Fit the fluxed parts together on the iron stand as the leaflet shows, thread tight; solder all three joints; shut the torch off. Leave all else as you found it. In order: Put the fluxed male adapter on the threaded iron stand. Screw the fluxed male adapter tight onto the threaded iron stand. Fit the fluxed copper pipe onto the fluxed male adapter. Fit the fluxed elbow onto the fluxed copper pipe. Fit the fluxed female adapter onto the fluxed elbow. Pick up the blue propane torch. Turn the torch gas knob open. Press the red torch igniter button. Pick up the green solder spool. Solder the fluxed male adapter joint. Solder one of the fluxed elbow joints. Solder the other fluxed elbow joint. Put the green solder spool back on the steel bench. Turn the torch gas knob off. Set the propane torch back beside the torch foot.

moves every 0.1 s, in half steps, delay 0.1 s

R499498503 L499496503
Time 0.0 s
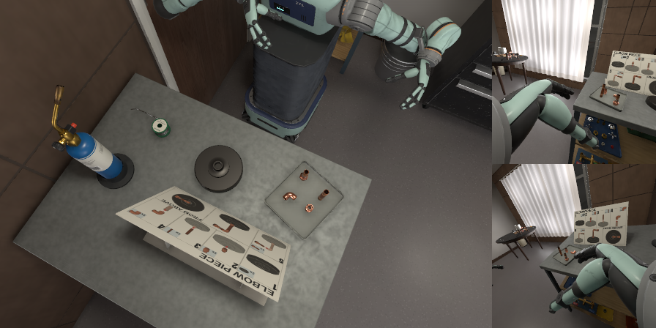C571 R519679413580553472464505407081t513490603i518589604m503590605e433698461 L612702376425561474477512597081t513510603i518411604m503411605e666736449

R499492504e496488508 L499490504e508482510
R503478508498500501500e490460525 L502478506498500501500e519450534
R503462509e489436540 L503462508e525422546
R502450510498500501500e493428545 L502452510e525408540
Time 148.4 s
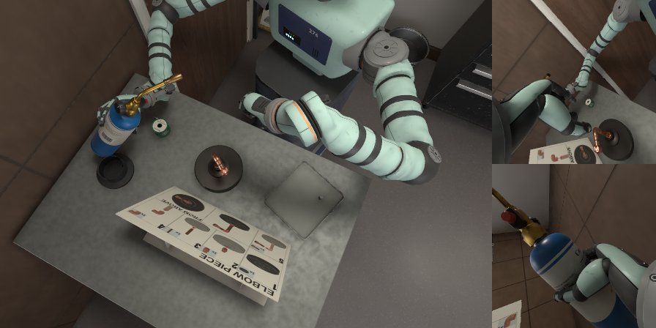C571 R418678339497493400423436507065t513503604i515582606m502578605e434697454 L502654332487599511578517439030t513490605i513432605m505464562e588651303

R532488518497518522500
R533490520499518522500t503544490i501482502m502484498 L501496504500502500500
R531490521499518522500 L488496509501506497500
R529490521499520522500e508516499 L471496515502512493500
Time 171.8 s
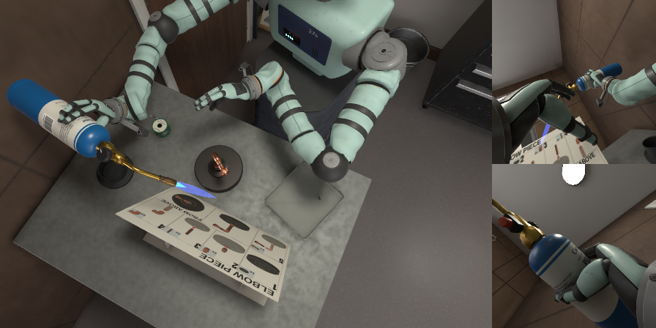C571 R407648320454475415512403522064t513503604i517582606m503578606e437685425 L471680353419547465531585542078t513506605i518416605m503415605e552680313

L461532514545496477500e470532530
L461534514546496479500e472528529
R505490502 L460536513546496479500e474522527
L458538513544496480500e475514526
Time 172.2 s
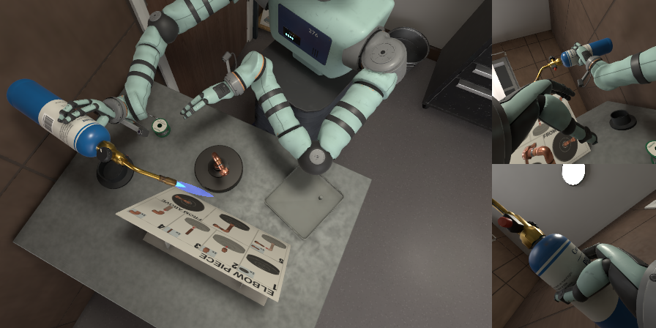C571 R407648320454475415512403523064t513503604i517582606m503578606e437685425 L461689356430570483542559569078t513506604i518416605m503415605e545689320

L455546512538496482500e477510525
L455550512532498484500e480508522
L457552511527498488500e482508520
L458552509522498490500
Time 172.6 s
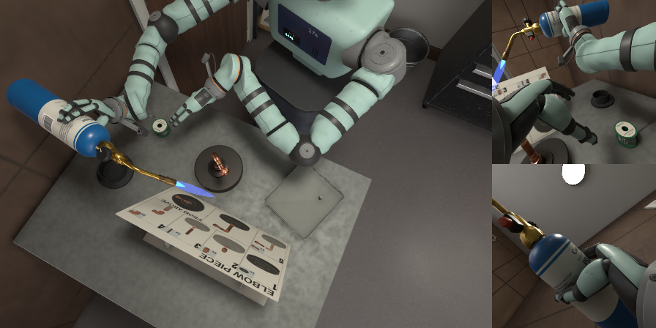C571 R407648320454475415512403523064t513503604i517582606m503578606e437685425 L451701360442581502547531583078t513506604i518416605m503415605e539692327

L458554509520498491500
L458554509521498492500
L458554509523498492500
L460552508520498491500
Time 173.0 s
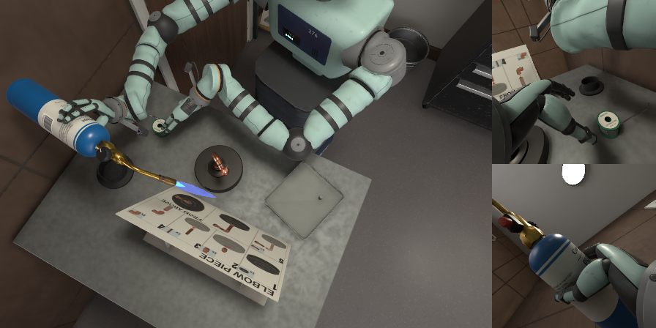C571 R407648320454475415512403523064t513503604i517582606m503578606e437685425 L440714362448584515547513587078t513506604i518416605m503415605e535694332

L468544505516500492500e481496524
L478530504511500496500
L490512502506500500500
R507492502
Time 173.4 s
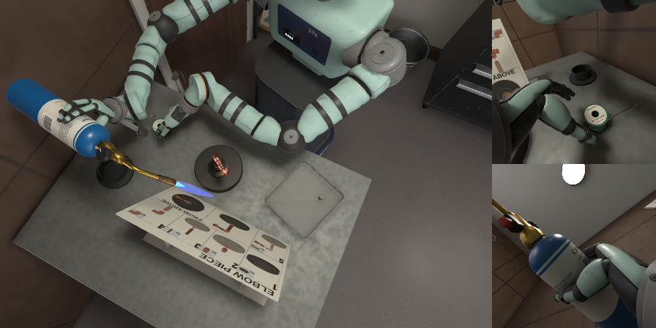C571 R407648320454475415512403523064t513503604i517582606m503578606e437685425 L433724364453585525547500588078t513506604i518416605m503415605e531695338

hold
hold
hold
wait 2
L504494501
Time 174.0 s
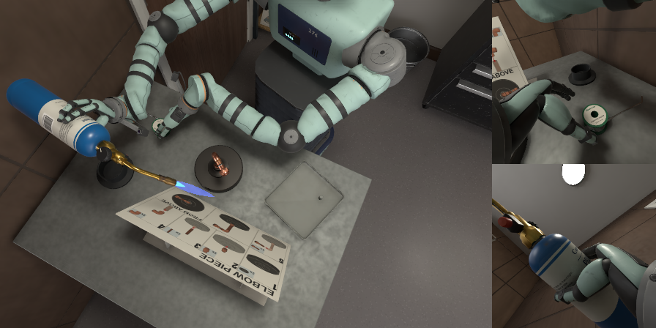C571 R407648320454475415512403523064t513503604i517582606m503578606e437685425 L433724364453585525547500588078t513506604i518416605m503415605e531695338

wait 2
L495514504500498500500t500498500i500501500m500501500
L484534508500496500500t500496501i500503501
L480538509t500485502i500509502m500505501
L482536509498498501500t500497500i500502500m500501500
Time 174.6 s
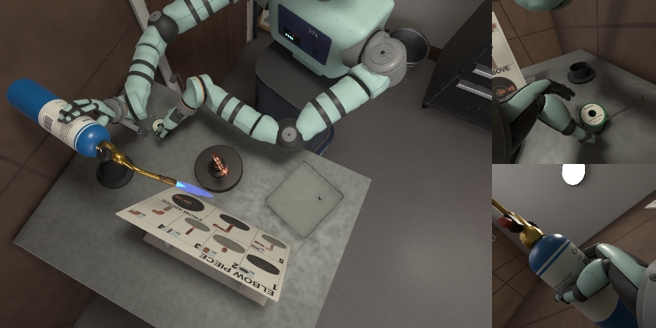C571 R407648320454475415512403523064t513503604i517582606m503578606e437685425 L431728364453585524546500589075t513504605i518417606m503416605e529696341

L488528509t500489501i500506501m500504500
L492520507t500507499i500496499m500500499
L494518507500500500500e487492517
L494516507m500499500e486488514
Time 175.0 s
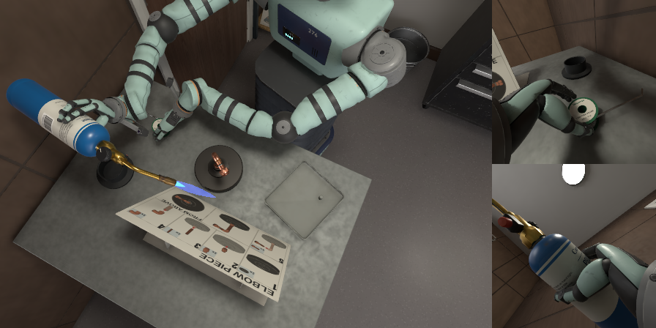C571 R407648320454475415512403523064t513503604i517582606m503578606e437685425 L426736366453585524545500589062t513496606i517422607m503419605e527697347

Li500499499e491492510
L503498501
hold
L507496502
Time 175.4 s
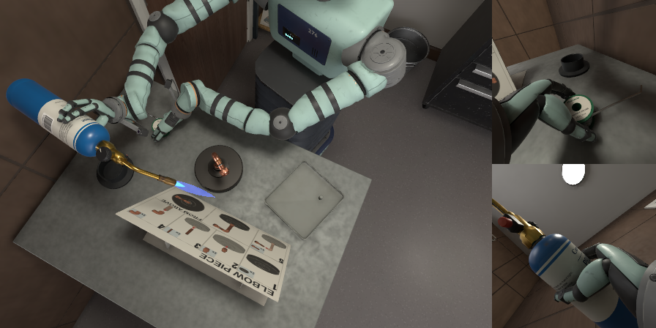C571 R407648320454474415512403523064t513503604i517582606m503578606e437685425 L425738366453585523545500589072t513503605i518419605m503418605e526695349

Lt500499499i500503500m500503500
Lt500497499i500506500m500505500
Lt500496500i500506500m500505500
Lt500495500i500506500m500505500
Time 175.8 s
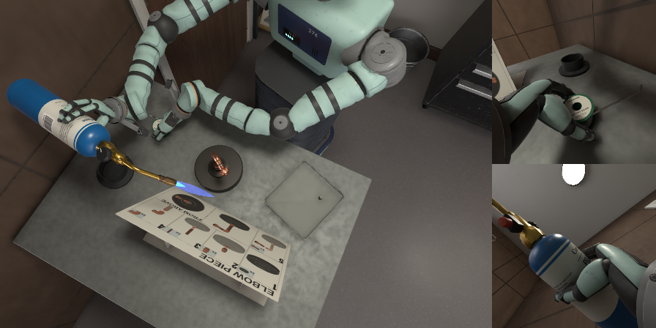C571 R407648320454475415512403523064t513503604i517582606m503578606e437685425 L425739366453585524545500589068t513502604i518422605m504421605e526696348

Lt500494500i500506500m500505500
Li500506500m500505500
Lt500495500i500502500m500505500
Lt500495500i500499500m500505500
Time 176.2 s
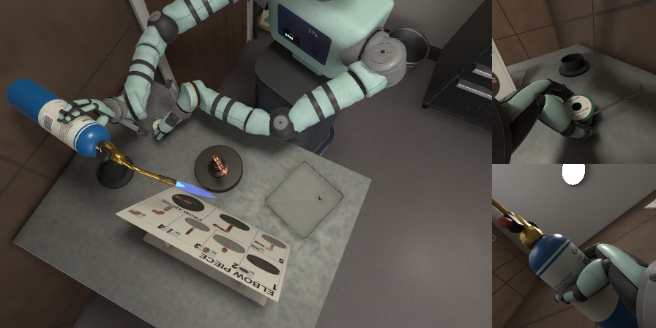C571 R407648320454475415512403523064t513503604i517582606m503578606e437685425 L425739366453585524545500589055t513496604i517429605m504427605e526696348

Lt499500500i500499500m500505500
Lt500493500i500505500m500502500
Lt501480498i500514499m500506499
Lt502467494i500521497m500510498
Lt502465492i499522496m500512497
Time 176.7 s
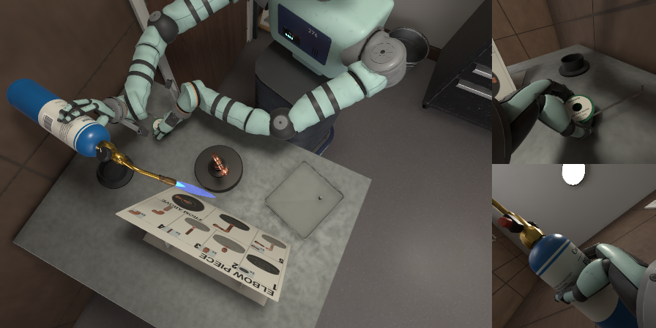C571 R407648320454475415512403523064t513503604i517582606m503578606e437685425 L425739367453585524545500589050t513493604i518431605m503430605e526696348

Lt503464491i499524495m500513497
hold
hold
hold
L512474498
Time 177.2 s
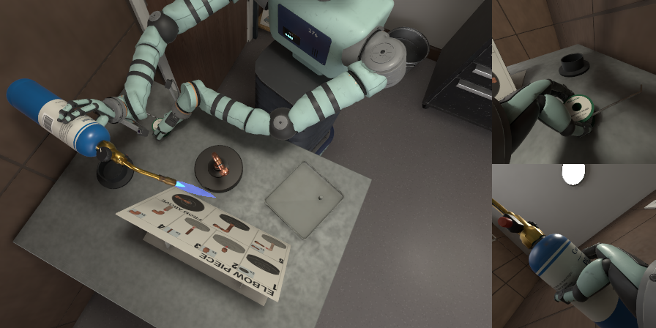C571 R407648320454475415512403523064t513503604i517582606m503578606e437685425 L425739367453585524545500589049t513492605i518431605m503431605e526696348

L522454496
L544450497499504498500
L567448497499508496500
L584444497496510495500e539494437
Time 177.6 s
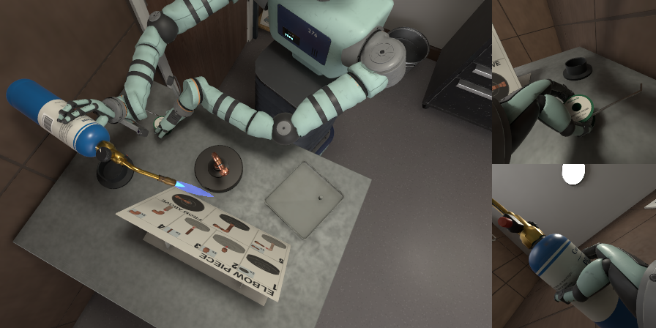C571 R407648320454475415512403523064t513503604i517582606m503578606e437685425 L429732366454585524546500589049t513492605i518431605m503431605e528695343

L593444498495512493500e543490437
L595444497497514491500e544490441
R505492502 L597444497497512492500e544486446
L597450490495510493500e549484448
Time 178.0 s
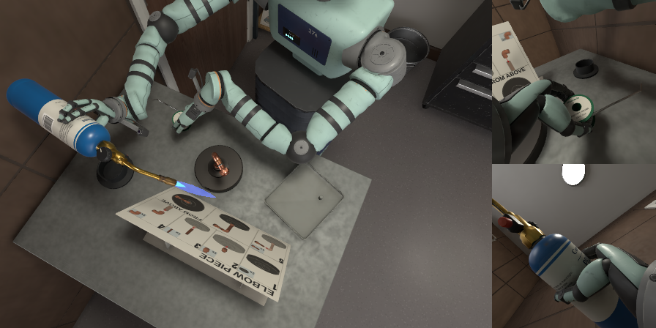C571 R407648320454475415512403523064t513503604i517582606m503578606e437685425 L449721364459588525553500585049t513492605i518431605m503431605e538694329

L598458483495510493500e555482448
L600472472497506492500
L601482461497502492500
L599486455497500492500
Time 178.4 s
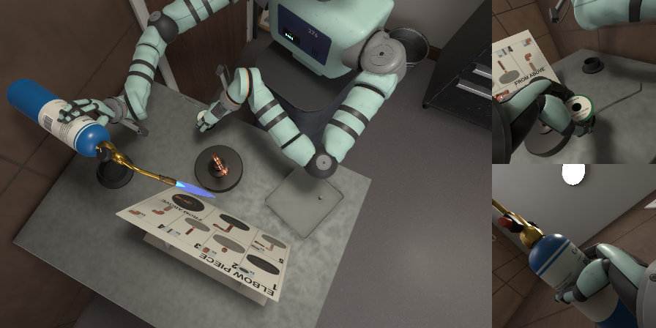C571 R407648320454475415512403523064t513503604i517582606m503578606e437685425 L470713360464590525558501581049t513492605i518431605m503431605e551691317

L598492453497500492500
L597492452496500495500
L595494450496496495500
L588500442497484492500
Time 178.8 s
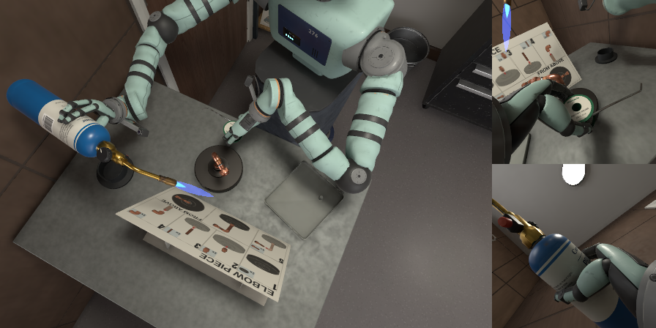C571 R407648320454475415512403522064t513503604i517582606m503578606e437685425 L491712348468592523558500581049t513492605i518431605m503431605e571689307

R504496505 L579506437497476492500
R502514510506498498500 L566510435497470492500
R499536515509496497500 L554512438497466492500
R496552523513496495500 L545512443495464493500
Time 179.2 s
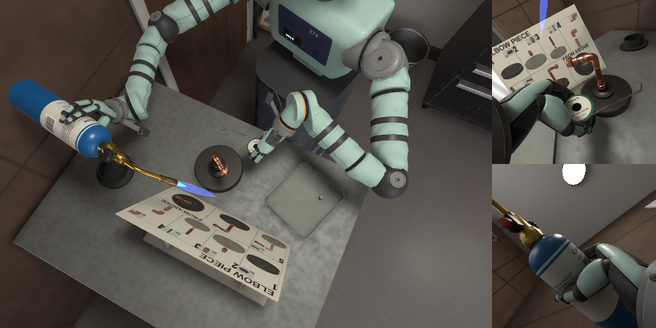C571 R408650321455476414511403521064t513503604i517582606m503578606e437686426 L508714334469594516544499590048t513492605i518431605m503431605e590684303

R494558525515494495500 L535512449495466493500
R496558525515494495500 L514510467498474494500
R497558522513494495500e493510528 L495506487499482496500
R496558523513494495500e494506525 L492500496499490496500
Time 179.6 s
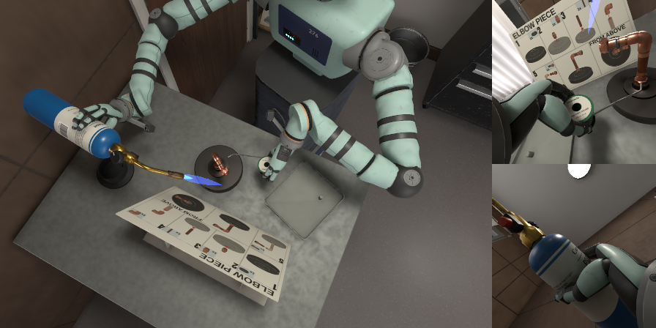C571 R406664325457487410506401511064t513503604i517582606m503578606e435691435 L514718323470595507522500598049t513492605i518431605m503431605e595682303

R496560523515494495500e496508525 L498496501
R498558524515494495500e496508525
R498558524515494495500e497510522
R497556522515494495500e498508518
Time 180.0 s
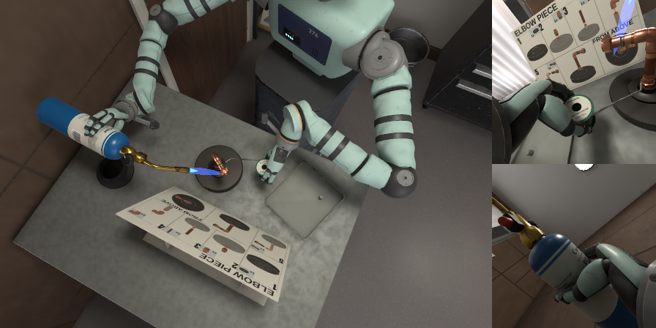C571 R405680330461499408501400501064t513503604i517582606m503578606e434693442 L513719322472596505518500598049t513492605i518431605m503431605e592682303

R497556522515494495500e497506516
R499546520511496496500e499506509
R499534515506498498500e503508501
R500526513e503508497
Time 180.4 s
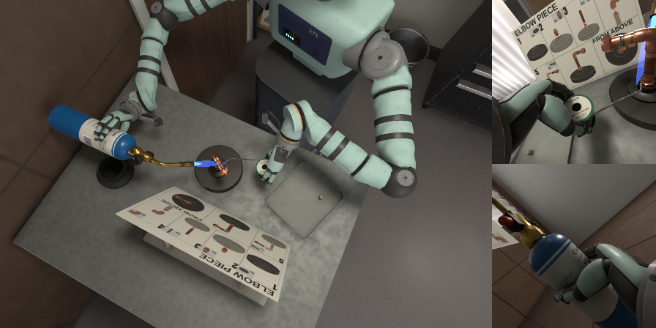C571 R404694334465509407496400491064t513503604i517582606m503578606e434695447 L513718322472596505518500598049t513492605i518431605m503431605e592682303

R502524512503500501500
R502520510
R502518510 Lt502465491m502513497
R503508508
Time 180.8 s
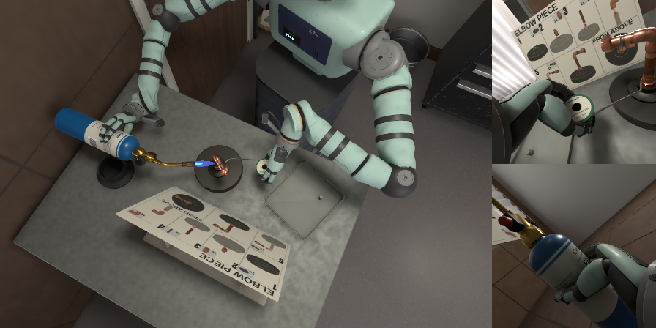C571 R403702336466511407496401490064t513503604i517582606m503578606e434697447 L513718322472596505518500598049t513492605i518431605m503431605e592682303

hold
hold
hold
hold
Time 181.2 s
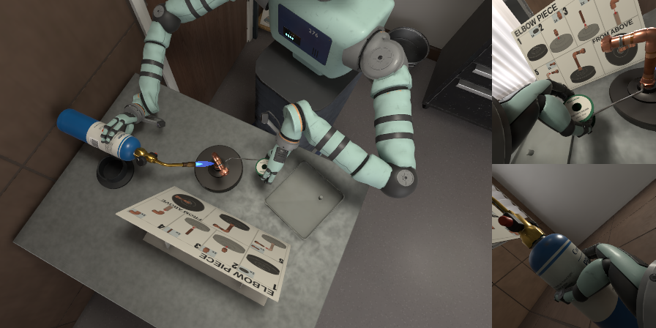C571 R403704337465511407496401490064t513503604i517582606m503578606e435698447 L513718322472596505518500598049t513492605i518431605m504430605e592682303

hold
R503490503 L503496503
hold
hold
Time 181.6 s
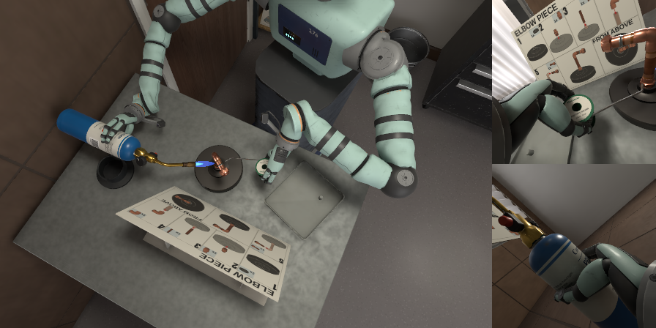C571 R403704337465511407496401490064t513503604i517582606m503578606e435698447 L513719322472596505518500598049t513492605i518431605m504430605e592682303

hold
R506494504 L496498501
R508494505 L490500502499498503500
R508496504 L487498500
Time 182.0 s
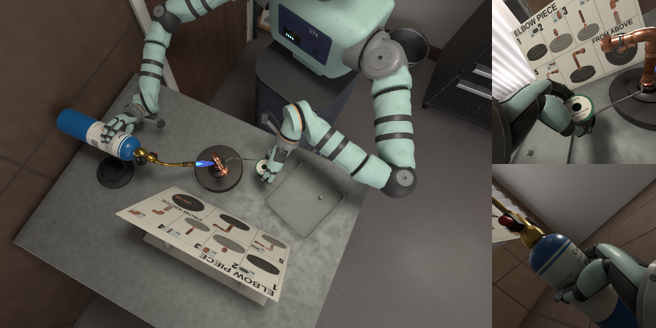C571 R403704337465511407496401490064t513503604i517582606m503578606e435698447 L512719322472596505518500598049t513492605i518431605m504430605e592682303

R508496504 L489498500
R508494504 L492498501
L494496502
L496494501
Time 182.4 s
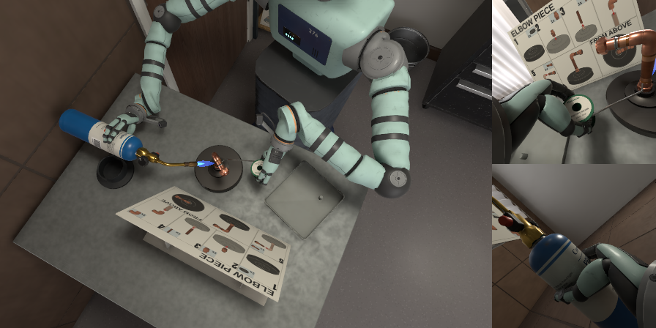C571 R404705337465511407496401490064t513503604i517582606m503578606e435699448 L509720321471596505517500599049t513492605i518431605m504430605e589683303

L498494501
L499494503
Lt505465491i498524495
hold
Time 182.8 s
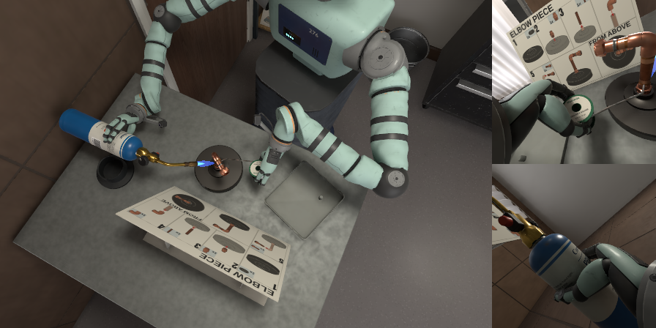C571 R404704337465511407496401490064t513503604i517582606m503578606e435699448 L508720321471596505517500599049t511492605i518431605m504430605e588684303

hold
hold
hold
hold
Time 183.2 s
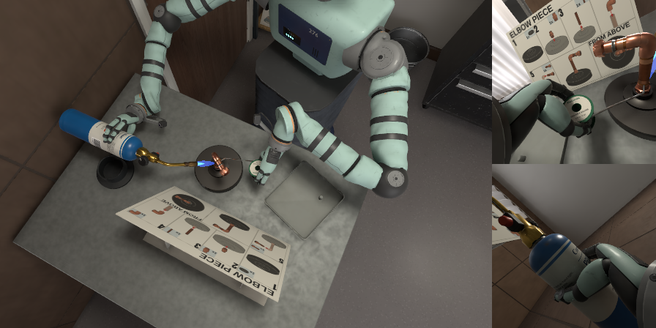C571 R404704337465511407496401490064t513503604i517582606m503578606e435699448 L507720321471596505517500599049t511492605i517431605m504430605e588684303

hold
Lt506464491
hold
hold
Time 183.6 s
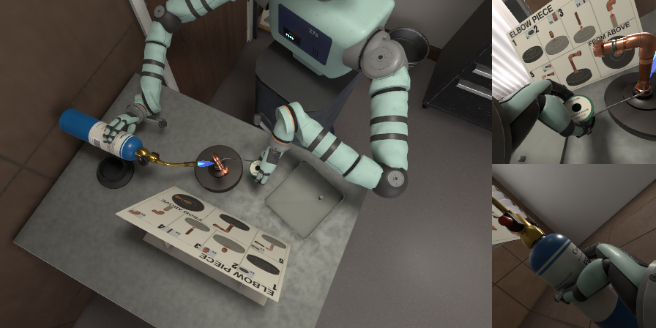C571 R404704337465511407496401490064t513503604i517582606m503578606e435699448 L507720321471596505517500599049t512492605i517431605m504430605e588684303

hold
hold
hold
hold
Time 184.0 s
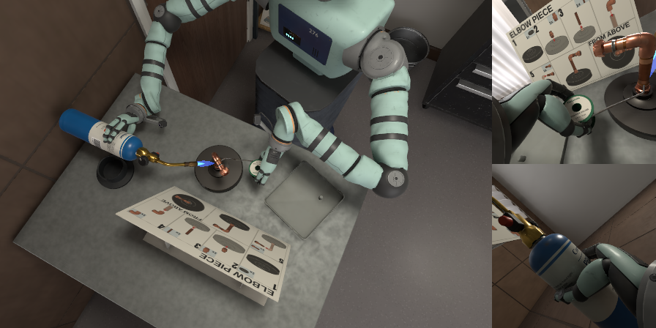C571 R404704337465511407496401490064t513503604i517582606m503578606e435699448 L508720321471596505517500599049t512492605i517431605m504430605e588684303

hold
hold
Lt507464490
hold
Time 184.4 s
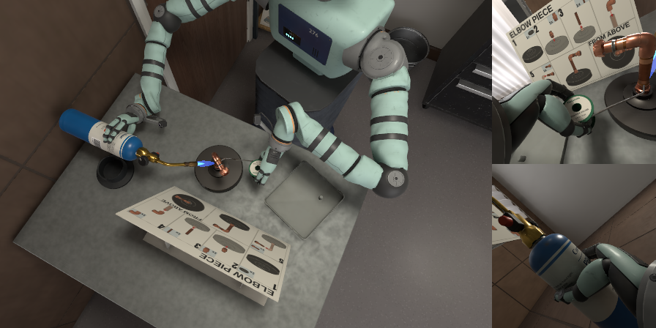C571 R404704337465511407496401490064t513503604i517582606m503578606e435699448 L508720321471596505517500598049t512492605i517431605m504430605e588684303

hold
hold
hold
hold
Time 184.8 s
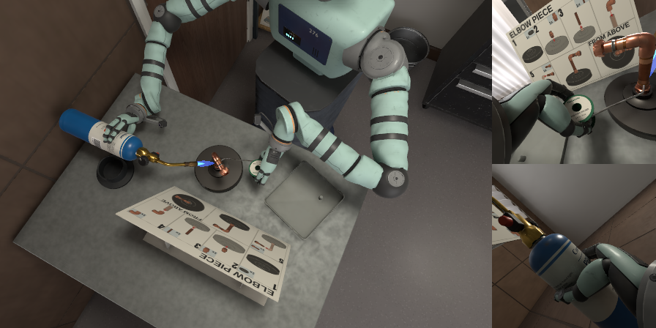C571 R404704337465511407496401490064t513503604i517582606m503578606e435699448 L508720321471596505517500598049t512492604i517431605m504431605e588684303

hold
hold
hold
hold
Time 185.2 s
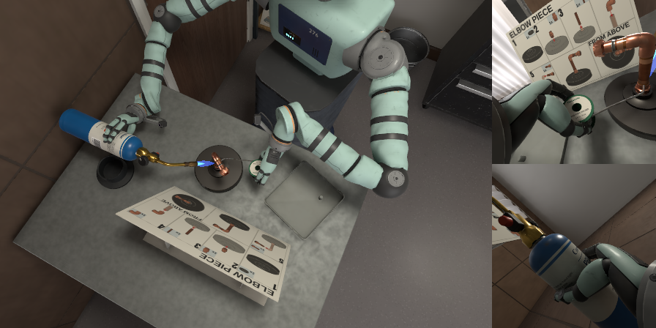C571 R404704337465511407496401490064t513503604i517582606m503578606e435699448 L508720321471596505517500598049t512492604i517431605m504431605e588684303

hold
hold
hold
hold
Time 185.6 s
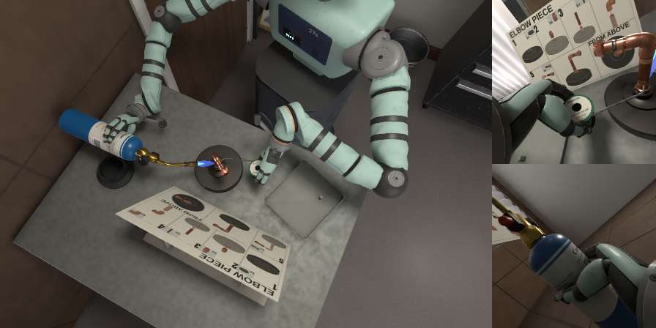C571 R404704337465511407496401490064t513503604i517582606m503578606e435699448 L508720321471596505517500598049t512492604i517431605m504431605e588684303

hold
hold
hold
hold
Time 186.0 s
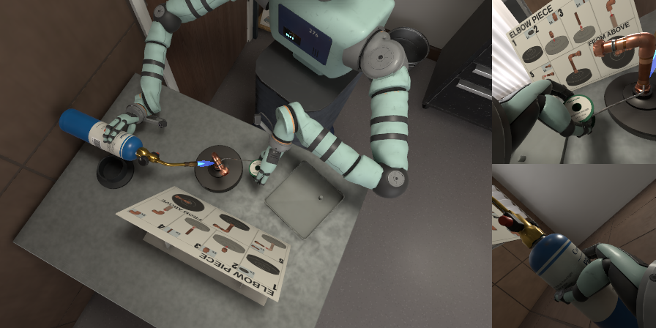C571 R404704337465511407496401490064t513503604i517582606m503578606e435699448 L508720321471596505517500598049t512492604i517431605m504431605e588684303

hold
hold
hold
Lt507464491m500513498
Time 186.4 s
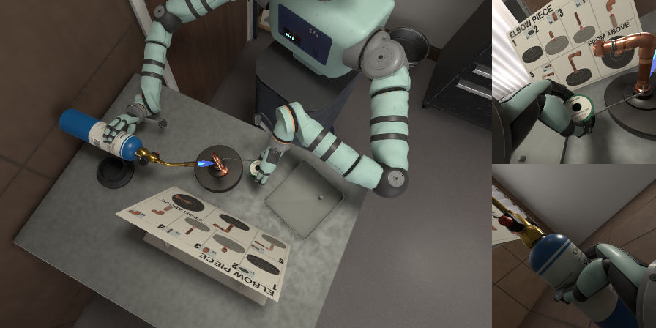C571 R404704337465511407496401490064t513503604i517582606m503578606e435699448 L508720321471596505517500598049t512492604i517431605m504431605e588684303

hold
hold
hold
hold
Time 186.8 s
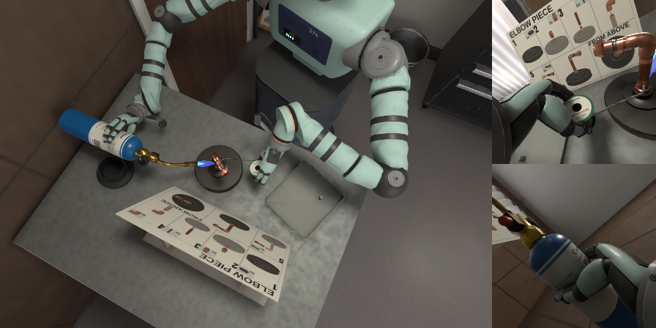C571 R404704337465511407496401490064t513503604i517582606m503578606e435699448 L508720321471596505517500598049t513492605i517431605m504431606e588684303

hold
hold
hold
hold
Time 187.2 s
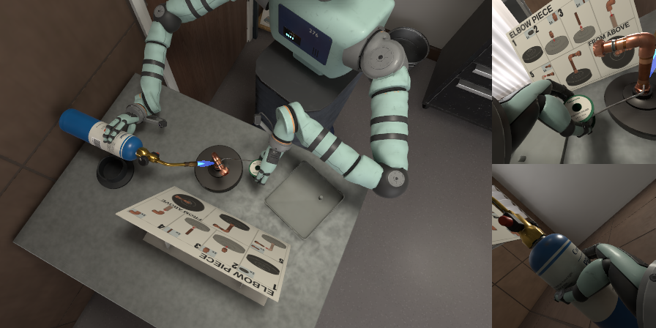C571 R404704337465511407496401490064t513503604i517582606m503578606e435699448 L508720321471596505518500598049t513492605i517431605m504431606e588684303

hold
hold
hold
hold
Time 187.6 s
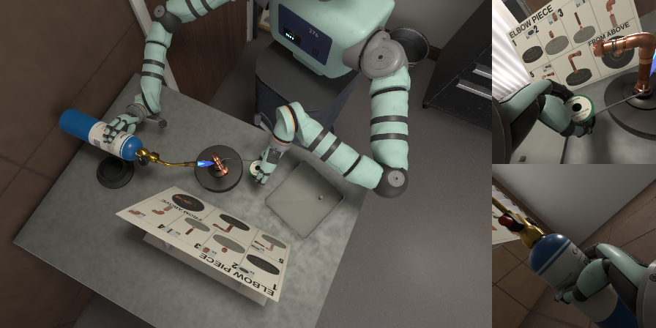C571 R404704337465511407496401490064t513503604i517582606m503578606e435699448 L508720321471596505518500598049t513492605i517431605m504431606e588684303

Ri501484502m501484498
hold
hold
hold
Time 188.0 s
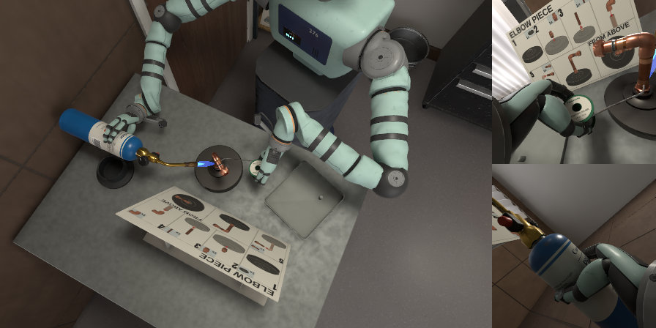C571 R404704337465511407496401490064t513503604i518582606m504578606e435699448 L508720321471596505518500598049t513492605i517431605m504431606e588684303

hold
hold
hold
hold
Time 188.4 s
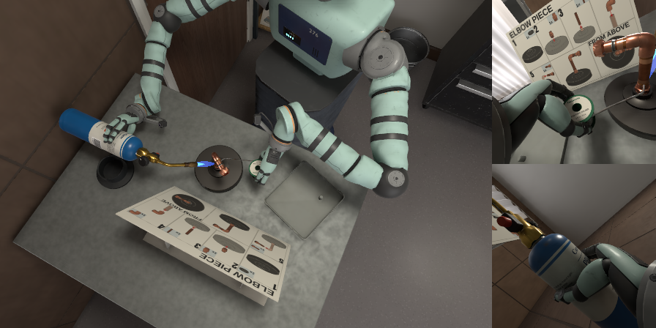C571 R404704337465511407496401490064t513503604i518582606m504578606e435699448 L508720321471596505518500598049t513492605i517431605m504431606e588684303

hold
hold
hold
hold
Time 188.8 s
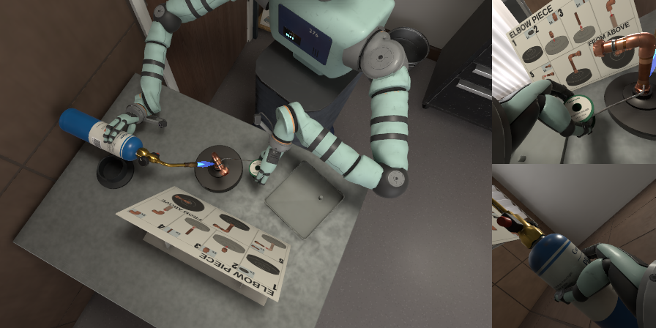C571 R404704337465511407496401490064t513503604i518582606m504578606e435699448 L508720321471596505518500598049t513492605i517431605m504431606e588684303

hold
hold
hold
hold
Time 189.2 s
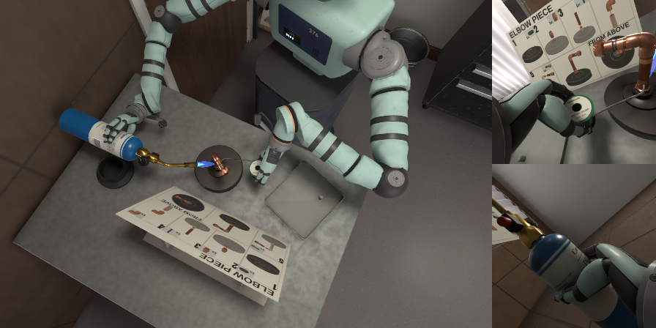C571 R404704337465511407496401490064t513503604i518582606m504578606e435699448 L508720321471596505518500598049t513492605i517431605m504431606e588684303

hold
hold
Rt503545489i499484502
hold
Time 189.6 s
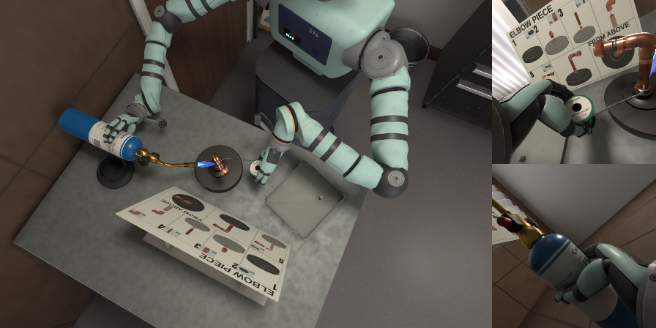C571 R404704337465511407496401490064t513503604i518582606m504578606e435699448 L508720321471596505518500598049t513492605i517431605m504431606e588684303

hold
hold
hold
hold
